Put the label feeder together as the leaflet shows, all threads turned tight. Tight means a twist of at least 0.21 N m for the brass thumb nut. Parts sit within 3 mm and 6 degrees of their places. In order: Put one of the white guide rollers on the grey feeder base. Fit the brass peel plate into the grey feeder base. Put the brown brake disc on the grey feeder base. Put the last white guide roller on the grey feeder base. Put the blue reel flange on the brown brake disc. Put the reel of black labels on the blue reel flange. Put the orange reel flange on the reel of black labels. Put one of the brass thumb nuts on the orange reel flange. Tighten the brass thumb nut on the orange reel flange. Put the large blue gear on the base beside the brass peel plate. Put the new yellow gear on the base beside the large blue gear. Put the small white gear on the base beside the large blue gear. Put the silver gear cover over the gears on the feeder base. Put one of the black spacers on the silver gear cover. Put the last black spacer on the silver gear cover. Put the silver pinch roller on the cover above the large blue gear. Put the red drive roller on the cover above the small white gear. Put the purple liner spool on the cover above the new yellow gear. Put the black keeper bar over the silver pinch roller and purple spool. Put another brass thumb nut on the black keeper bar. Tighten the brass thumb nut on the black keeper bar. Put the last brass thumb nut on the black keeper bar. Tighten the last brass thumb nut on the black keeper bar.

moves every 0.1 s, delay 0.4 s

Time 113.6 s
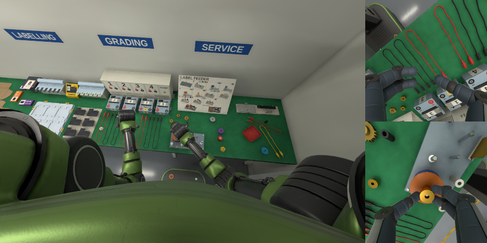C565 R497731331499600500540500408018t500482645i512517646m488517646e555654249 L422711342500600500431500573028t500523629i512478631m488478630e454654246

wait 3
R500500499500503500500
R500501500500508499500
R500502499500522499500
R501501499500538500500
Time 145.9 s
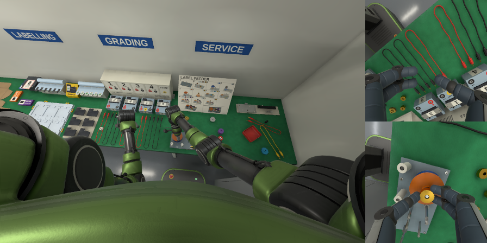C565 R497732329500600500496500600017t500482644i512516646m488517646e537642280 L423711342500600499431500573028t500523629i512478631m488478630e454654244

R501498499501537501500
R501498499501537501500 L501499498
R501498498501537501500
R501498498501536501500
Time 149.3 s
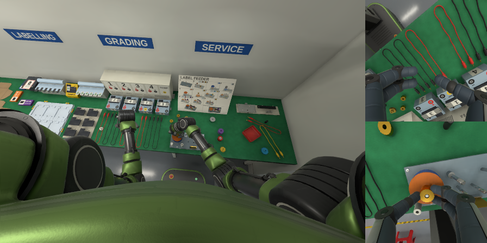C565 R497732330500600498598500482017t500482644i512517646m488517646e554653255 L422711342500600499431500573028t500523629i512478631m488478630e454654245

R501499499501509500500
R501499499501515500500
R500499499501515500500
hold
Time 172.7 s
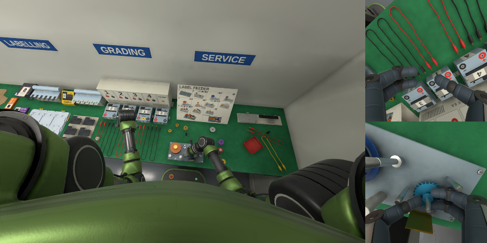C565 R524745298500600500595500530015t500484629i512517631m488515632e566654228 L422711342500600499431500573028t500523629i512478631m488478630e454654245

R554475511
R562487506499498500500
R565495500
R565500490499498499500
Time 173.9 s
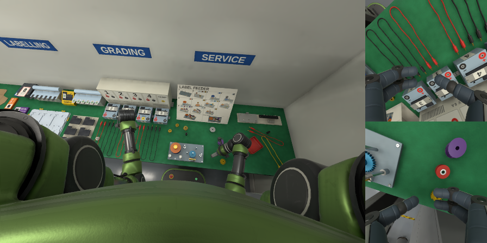C565 R574734290498600501594501534024t500479629i512520631m488520631e553653223 L422711342500600500431500573028t500523629i512478631m488478630e454654246

R502514496
hold
hold
hold
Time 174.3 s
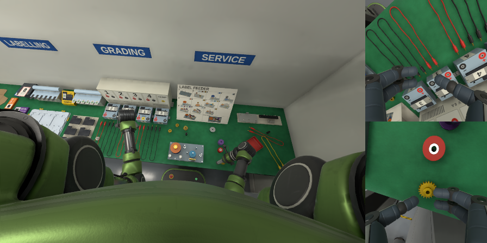C565 R579746285499600500594501535024t500479629i512520631m488520631e552653226 L422711342500600500431500573028t500523629i512478631m488478630e454654245

R500501499500496499500
R500502499500491499500
R500503499501488499500
R500504499501488500500
R500506499500492500500
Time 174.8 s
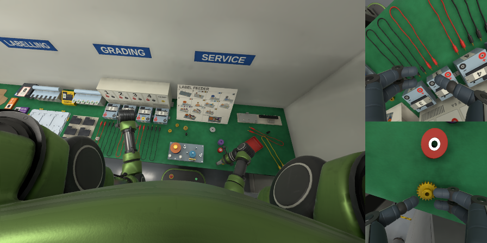C565 R579746285499600500594501535024t500479629i512520631m488520631e553653226 L422711342500600500431500573028t500523629i512478631m488478630e454654245

R500508500500496500500
R500508500
R500507499
R500504499
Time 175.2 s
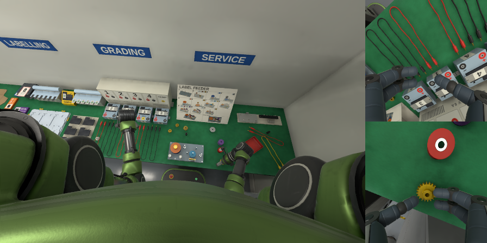C565 R579748284500600500588500547024t500479629i512520631m488520631e554653227 L422711342500600500431500573028t500523629i512478631m488478630e454654245

R500502499
hold
hold
Rt500499501
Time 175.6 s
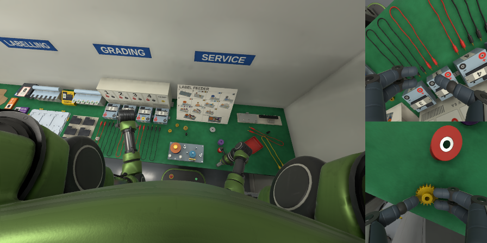C565 R579750285500600500587500549024t500479629i512520631m488520631e555654228 L422711342500600500431500573028t500523629i512478631m488478630e454654245

hold
R500500498
R500501498
hold
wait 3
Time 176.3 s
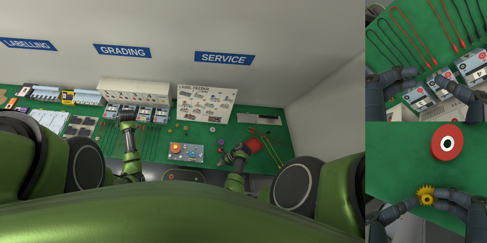C565 R579751284500600500587500549024t500479629i512520631m488520631e555654228 L422711342500600500431500573028t500523629i512478631m488478630e454654245

R500499500
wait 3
Rt500505500i500496500m500496500
Ri500495500m500495500
Rt500506499m500495500
Rt500500499i500495500m500495500
Rt500502499i500499500m500499500
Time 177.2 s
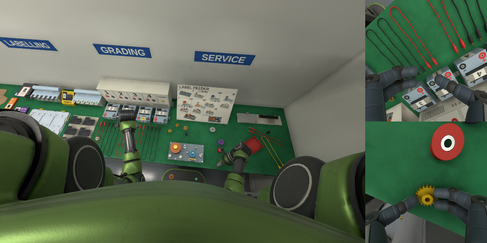C565 R579751284500600500587500549021t500481630i512519630m488519630e555654228 L422711342500600500431500573028t500523629i512478631m488478630e454654245

Rt500505497i500498498m500498498
R500497499
R499483501502500500500i500498499
R496467504504501499500
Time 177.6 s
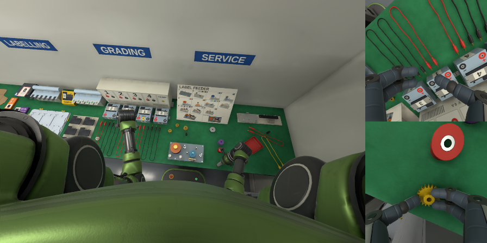C565 R579751284500600500587500549017t500481630i512516631m488516631e555654228 L422711342500600500431500573028t500523629i512478631m488478630e454654245

R490455513505503499500t500505498m500497499
R483452523505505499500
R474458534503507500500
R466468539501509502500
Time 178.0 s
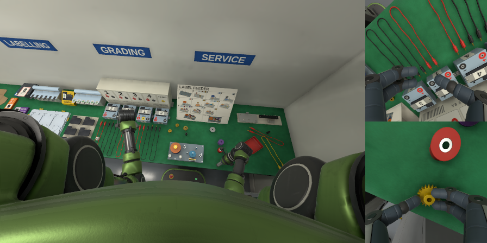C565 R579746285501600502587499548017t500482630i512517630m488517630e553653226 L422711342500600499431500573028t500523629i512478631m488478630e454654245

R457480540499511503500
R451489537498512503500
R444496530498512503500
R440500521498512502500
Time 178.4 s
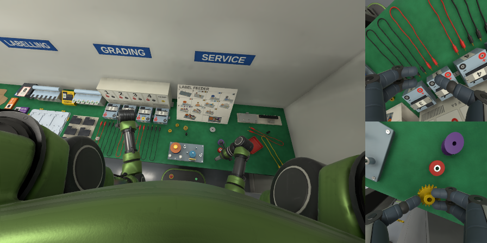C565 R571731296502600506591496542017t500482630i512517631m488517630e555653223 L422711342500600500431500573028t500523629i512478631m488478630e454654246

R437503511498512502500
R438506504498512501500
R447512499498510501500
R459516496499508501500
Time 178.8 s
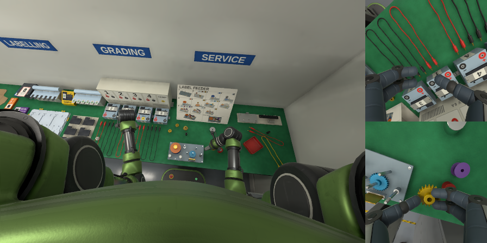C565 R553729307500600503596499528017t500482630i512517631m488517630e560654226 L422711342500600499431500573028t500523629i512478631m488478630e454654245

R476513496
R489507497500502501500
hold
hold
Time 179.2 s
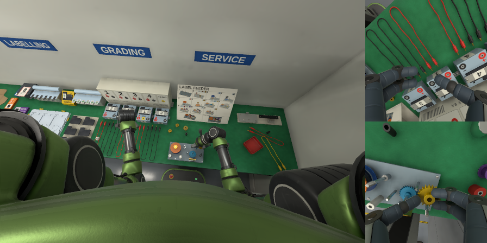C565 R534732308501600500599499516017t500482630i512517631m488517630e564654229 L422711342500600500431500573028t500523629i512478631m488478630e454654245

hold
R500501499500499500500
R499503499500498500500
R499505498500497500500
R499506498
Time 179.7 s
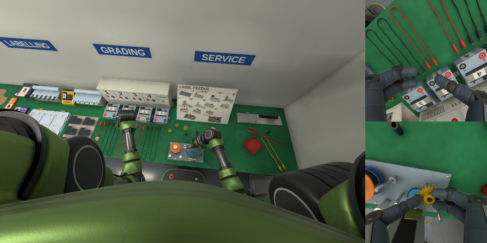C565 R531734308500600500599500515017t500482630i512517631m488517630e564654229 L422711342500600500431500573028t500523629i512478631m488478630e454654245

R500506499
R500506499
R500506499
R500506499
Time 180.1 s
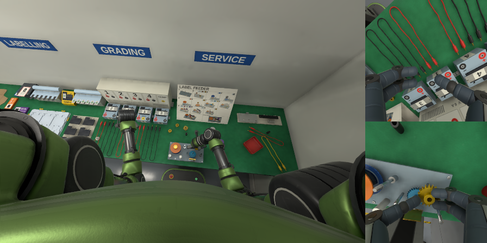C565 R531735307500600500598500517017t500482630i512517631m488517630e564654230 L422711342500600499431500573028t500523629i512478631m488478630e454654245

R500498499
hold
hold
hold
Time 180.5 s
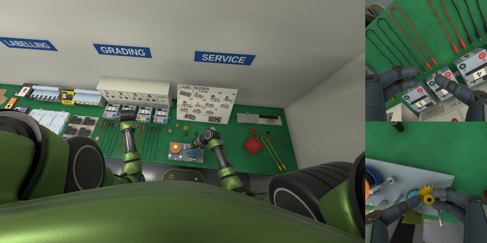C565 R531738307500600500598500518017t500482630i512517631m488517630e564654230 L422711342500600500431500573028t500523629i512478631m488478630e454654245

hold
hold
R501496499
R501492499
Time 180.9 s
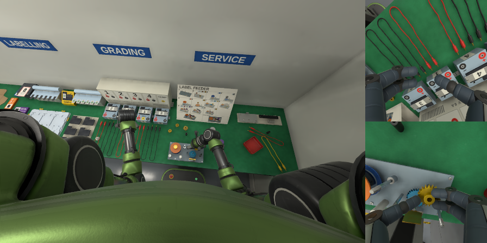C565 R530736307500600500598500518017t500482630i512517631m488517630e564654230 L422711342500600500431500573028t500523629i512478631m488478630e454654245

R501492499
hold
R500498499
hold
hold
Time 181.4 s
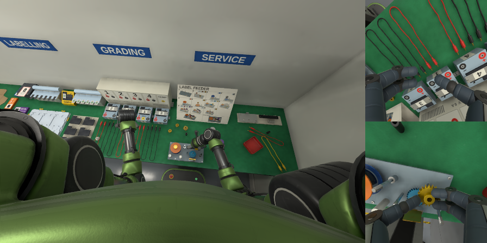C565 R531734307500600500598500518017t500482630i512517631m488517630e564654229 L422711342500600500431500573028t500523629i512478631m488478630e454654245

hold
R500500499
R500502498501499500500t500504498i500496498
R500504498
R500505498
R500506498
R500506499
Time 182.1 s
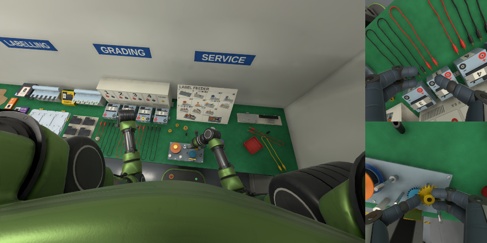C565 R530734307500600500598500518017t500482630i512517631m488517630e564654229 L422711342500600499431500573028t500523629i512478631m488478630e454654245

R500507499
R500507498
R500507498
R500506498
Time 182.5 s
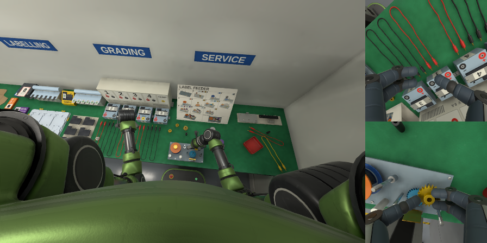C565 R530736307500600500598500518017t500482630i512517630m488517630e564654230 L422711342500600500431500573028t500523629i512478631m488478630e454654245

R500507498
R500507498
R500507498
R500507498
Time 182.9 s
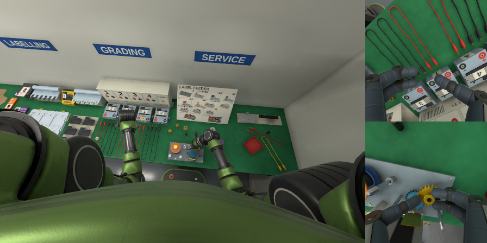C565 R530739307500600501598500518017t500482630i512517630m488517630e564654230 L422711342500600499431500573028t500523629i512478631m488478630e454654245

R500507498
R500507498
R500507498
R500507498
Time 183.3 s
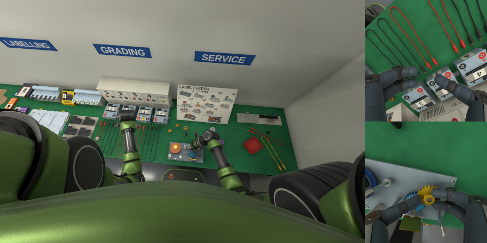C565 R530741307500600501598500518017t500482630i512517630m488517630e564654231 L422711342500600500431500573028t500523629i512478631m488478630e454654245

R500507498
R500507498
R500507498
R500507498
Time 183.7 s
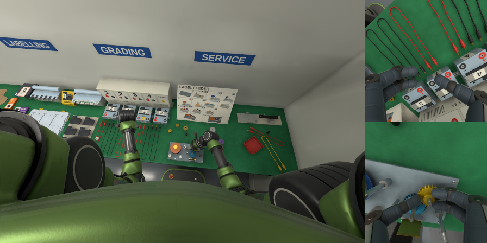C565 R530744307500600501598500518017t500482630i512517630m488517630e564654232 L422711342500600500431500573028t500523629i512478631m488478630e454654245

R500507498
R500507498
R500505498
hold
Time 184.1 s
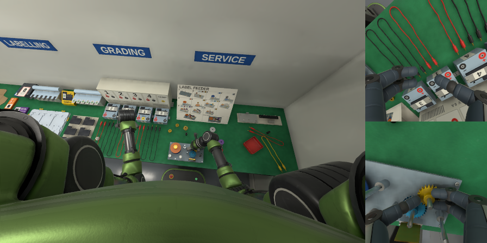C565 R530747307500600501598500518017t500482630i512517630m488517630e563654233 L422711342500600499431500573028t500523629i512478631m488478630e454654245

R500499499
hold
hold
hold
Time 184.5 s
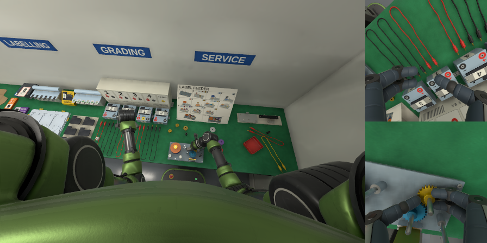C565 R530748307500600501598500518017t500482630i512517630m488517630e563654234 L422711342500600500431500573028t500523629i512478631m488478630e454654245

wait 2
R500500498
R500499498 L500499499
hold
Re501506497 Le500506500
Re501509496 Le500509500
Re501512495 Le500512501
Re501512495 L500498499e500513501
Re501514494 Le500515501
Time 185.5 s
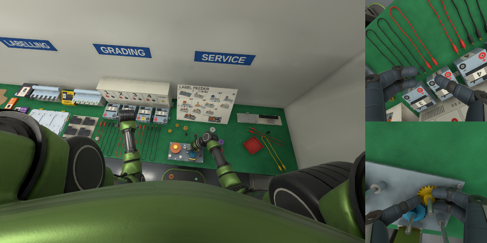C565 R530747307500600501598500518017t500482630i512517630m488517630e563654234 L422710342500600499431500573028t500523629i512478631m488478630e454654245

Re501517494 Le500517502
Re501519493 Le499519502
Re501520493 Le499521503
Re501522493 Le499523503
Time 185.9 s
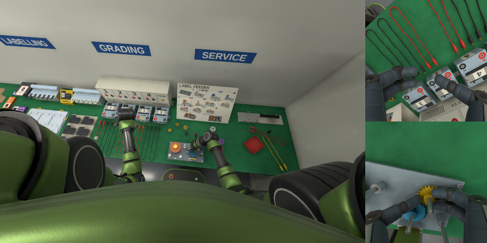C565 R530743307500600501598500518017t500482630i512517630m488517630e564654232 L422706342500600500431500573028t500523629i512478631m488478630e454654245

Re501523493 Le499524504
Re501524494 Le499525505
Re501524494 Le499525506
Re501524495 Le498525507
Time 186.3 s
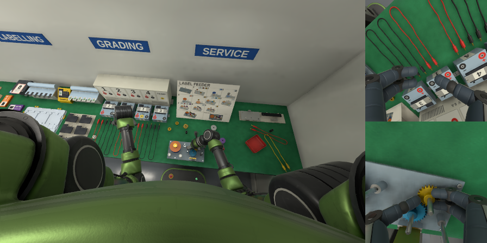C565 R530735307500600501598500518017t500482630i512517630m488517630e564653229 L422698342500600500431500573028t500523629i512478631m488478630e454653246

Re501524496 Le498525507
Re501524496 Le498525508
Re501525497 Le498525509
Re501525497 Le498526510
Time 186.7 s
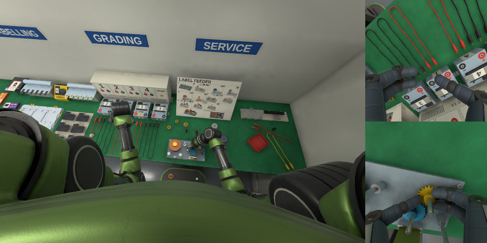C565 R530727307500600501598500518017t500482630i512517630m488517630e565654227 L422690342500600500431500573028t500523629i512478631m488478630e453655247

Re500526498 Le497526510
Re500526499 Le497526511
Re500526500 Le497526512
Re500526500 Le497526513
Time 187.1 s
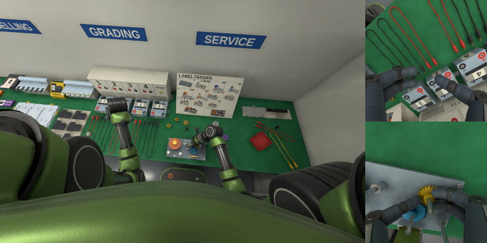C565 R530719307500600501598500518017t500482630i512517630m488517630e565654226 L422681342500600500431500573028t500523629i512478631m488478630e453655250

Re500526501 Le497526514
Re500526502 Le496525515
Re500526502 Le496525515
Re499526503 Le496524516
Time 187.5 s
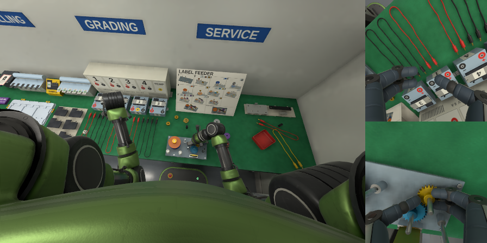C565 R530709307500600501598500518017t500482630i512517630m488517630e565653225 L422672342500600500431500573028t500523629i512478631m488478630e452655254

Re499525504 Le496523516
Re499522504 Le497520514
Re499518503 Le497516512
R500500498e499514503 Le498513510
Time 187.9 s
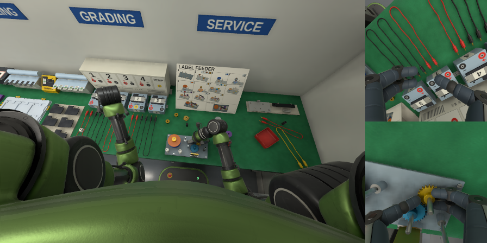C565 R530700307500600501598500518017t500482630i512517631m488517630e565654226 L422663342500600500431500573028t500523629i512478631m488478630e451654259

Re499512503 L500500499e498510508
Le499508506
hold
L501500498
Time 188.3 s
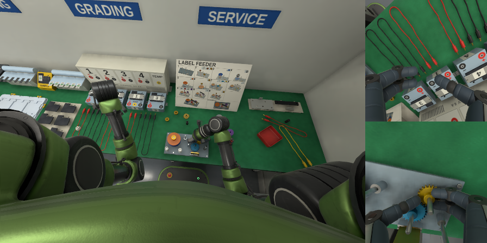C565 R530694307500600500598500518017t500482630i512517631m488517630e565654227 L422656342500600500431500573028t500523629i512478631m488478630e450654263

hold
hold
hold
Ri500497498m500498499 L487506497500493500500t500498500i500502500m500502500
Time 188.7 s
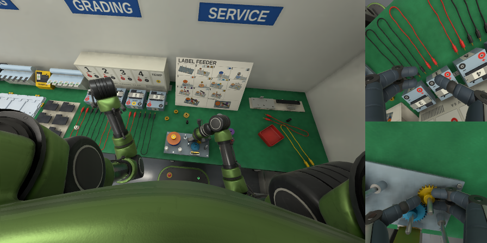C565 R530692307500600500598500518017t500482630i512517631m488517630e565654227 L422654342500600500431500573028t500523629i512478631m488478630e449654265

R500499498t500501500i500499500m500499500 L474511495500485500500m500501500
R500498498t500499500i500501500m500501500 L464516494500479500500m500502500
R500494498 L461516493500478500500t500498499i500502499
R500481499502500501500m500501500 L461516493500477501500t500500501i500501500
R502466500504500502500m500499500 L461516493500477501500
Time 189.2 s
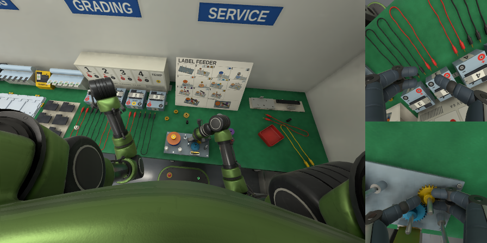C565 R530691307500600500598500518017t500482630i512518631m488516630e565654227 L417657341500600499424501565025t500521629i512479631m488479630e449654264

R508457503505505502500i500498500m500499500 L461517494500477501500t500501501
R516456507505510502500 L461517494501478501500
R523466512503516502500i500499500 L461516494501478501500
R528477514501519501500 L461516493500477501500
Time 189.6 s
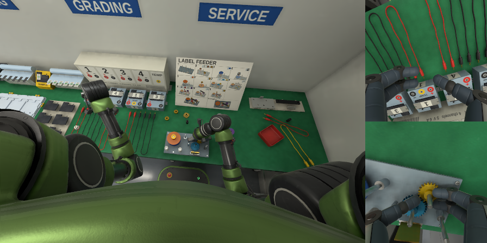C565 R530686307499600502598501519019t500481630i512519631m488517630e565654228 L405662340500600499411501545024t500521629i512480630m488480630e447654265

R531488516499521500500 L462516493500477500500
R532493516498521499500m500501500 L461516493500477500500
R532496517498521499500 L461517493500477500500
R531498516498521500500 L461516494500477501500
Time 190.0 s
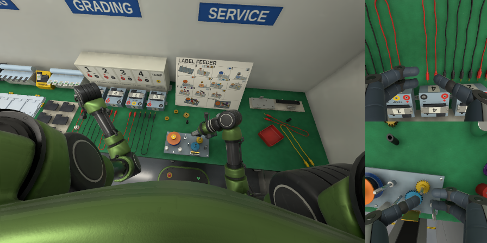C565 R539673311497600507600503500018t500481630i512517631m488516630e563654229 L389669338500600500401500515024t500521630i512480631m488480630e444653268

R531500516498521500500 L462516493500478501500
R532501516498521500500 L462516494500478501500
R532502517498521499500 L461516493500478501500
R531504516498521499500 L461516493500477501500
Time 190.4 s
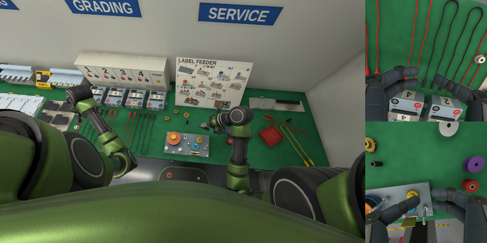C565 R550671317499600504597502474019t500481630i512517631m488517630e562654233 L376675336501600500401501487024t500521630i512480631m488480630e439652272

R530508516498520499500 L461516493500477501500
R527512513498518500500 L462516494500477500500
R519510509499512500500 L462516493500477500500
L462515493500478501500
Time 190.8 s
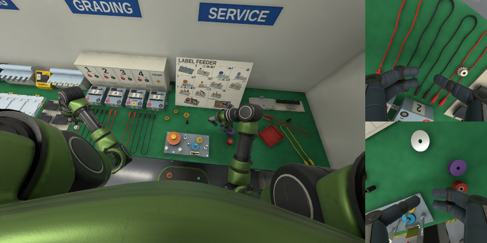C565 R561672323500600501587501450019t500481630i512517631m488517630e562655237 L362681334500600500408500461024t500521630i512480631m488480630e432649276

L463515493500479501500
L466514494500481501500
L478509496500487500500
L490503498500493501500
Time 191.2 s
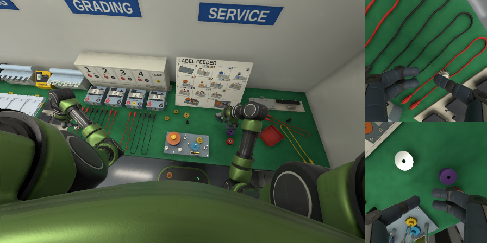C565 R566675326499600500579500439019t500481630i512517631m488517630e562655239 L350686332501600500420500440024t500521630i512480631m488480630e423645282

hold
hold
hold
L501501498500496500500
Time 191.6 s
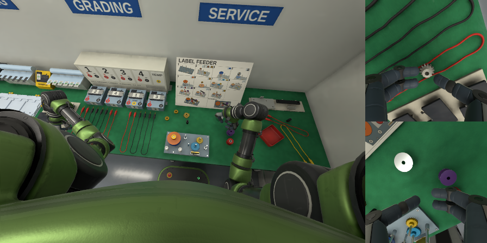C565 R567675326500600500579500439019t500481630i512517631m488517630e562655239 L341690331500600500432500427024t500521630i512480631m488480630e416641286

L500502498500491499500
L500502497501487500500
L500502498501487500500
L501505498500490500500
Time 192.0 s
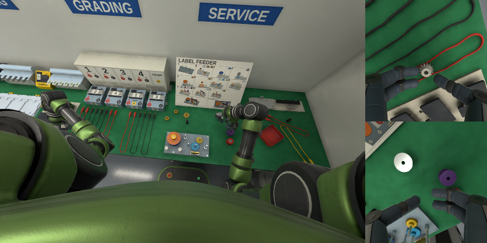C565 R567675326500600500579500439019t500481630i512517631m488517630e562655239 L341690331500600500433500426024t500521630i512480631m488480630e416641286

L501507499
L501508499
L501506499
L501504499
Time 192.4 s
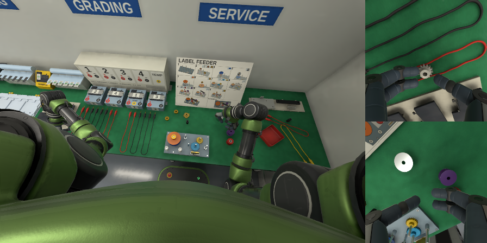C565 R567675326500600500579500439019t500481630i512517631m488517630e562655239 L341692331500600500445500417024t500521630i512480631m488480630e414639287

hold
hold
hold
L500499499
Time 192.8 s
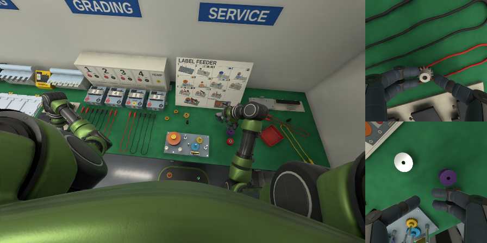C565 R567675326500600500579500439019t500481630i512517631m488517630e562655239 L341694330500600500446500416024t500521630i512480631m488480630e414639287

hold
hold
hold
Lt500495500i500504500m500504500
Li500505500m500505500
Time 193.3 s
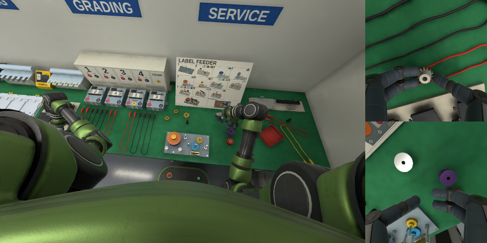C565 R567675326500600500579500439019t500481630i512517631m488517630e562655239 L341695330500600500446500416024t500521630i512480631m488480630e414639287

Lt500495500i500505500
Lt500495500i500505500m500505500
Lt500495500i500501500m500505500
Lt500500499m500505500
